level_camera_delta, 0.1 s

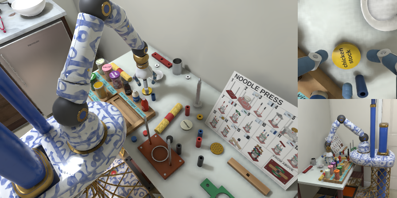R -100 829 781, 1 100 0, 90 -1 -43, 69, tips 0 -42 146, 37 21 146, -37 21 146. Base. Camera 878, -8 77 64, 99 10 0

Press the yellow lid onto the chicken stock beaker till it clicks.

R500500500500500500501t500500500i500500500m500500500 B500500500
